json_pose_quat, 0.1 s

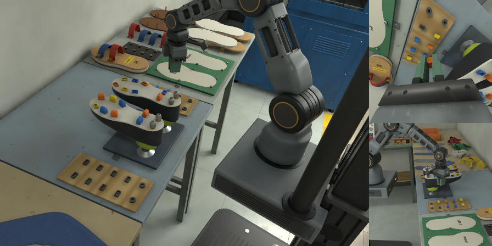R 535 -108 167, -1 1 -100, -77 63 1, 11. Base. Camera -41 811 830, 36 -67 -65, -83 -55 10
{"arm": {"position": [0.535, -0.108, 0.167], "rotation": [0.003, 0.428, -0.904, -0.005], "gripper": 0.011}, "base": [0.000, 0.000, 0.000]}

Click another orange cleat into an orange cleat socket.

{"arm": {"position": [0.544, -0.070, 0.194], "rotation": [0.002, 0.235, -0.972, -0.006], "gripper": 0.000}}
